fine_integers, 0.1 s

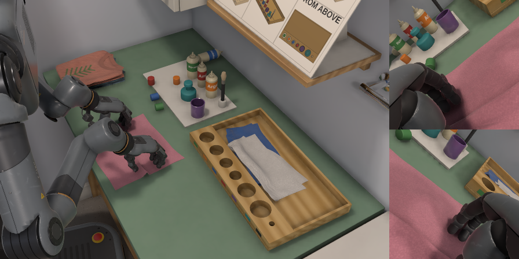R 349 -44 22, 2 2 -100, 95 32 2, 44, tips 17 17 123, 26 77 125, 6 78 124, -15 77 121. L 292 129 20, 2 1 -100, -95 -32 -2, 44, tips 17 -17 123, 26 -77 125, 6 -77 124, -15 -77 121. Camera 260 -930 991, 19 70 -69, 96 -27 -1
34868,-4429,2181,18276,25483,356,4412,1705,1679,12334,2629,7725,12500,560,7758,12426,-1525,7677,12101,29226,12882,2047,-25323,18254,-69,4373,1669,-1691,12339,2631,-7743,12494,560,-7685,12429,-1528,-7715,12122

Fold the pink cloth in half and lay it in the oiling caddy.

35028,-4401,1761,18274,25480,358,4405,1670,1747,12329,2645,7790,12494,560,7738,12422,-1568,7641,12097,29330,12900,1699,-25321,18255,-77,4319,1661,-1723,12302,2660,-7749,12492,560,-7688,12474,-1481,-7699,12118
